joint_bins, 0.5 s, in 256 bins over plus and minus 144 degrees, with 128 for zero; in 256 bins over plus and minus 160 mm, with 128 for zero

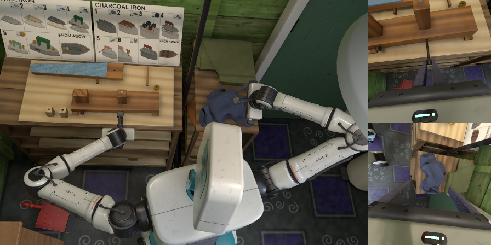R joints -4 129 18 133 -71 62 -21, 387 -301 273, 34 -6 -94, 90 -29 34, 128. L joints 74 55 -97 120 -135 62 65, 488 189 45, 48 -11 -87, -22 -98 1, 17. Torso joints 370. Base. Camera -101 211 1425, 37 -20 -91, -26 -96 11

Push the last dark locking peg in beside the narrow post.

128 128 128 128 128 128 128 255 128 126 129 124 130 127 126 28 128 128 128 128
